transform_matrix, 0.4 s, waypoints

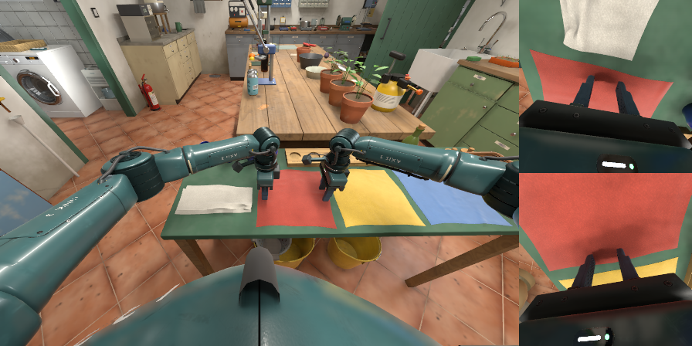R 491 -227 822, -1 -1 -100, 100 -2 -1, 40. L 496 -19 824, 0 -1 -100, 100 -3 0, 40. Base. Head 0 45. Camera 111 0 1298, 71 0 -71, 0 -100 0
right matrix: 0.021 1.000 -0.005 0.491 1.000 -0.021 -0.007 -0.227 -0.007 -0.005 -1.000 0.822; gripper: 0.040
left matrix: 0.029 1.000 -0.001 0.496 1.000 -0.029 -0.009 -0.019 -0.009 0.000 -1.000 0.824; gripper: 0.040
base: 0.000 0.000 0.000
head: 0.000 0.785

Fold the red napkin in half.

right matrix: 0.021 1.000 -0.005 0.491 1.000 -0.021 -0.007 -0.227 -0.007 -0.005 -1.000 0.814
left matrix: 0.029 1.000 -0.001 0.496 1.000 -0.029 -0.009 -0.019 -0.009 -0.001 -1.000 0.815
head: 0.002 0.783
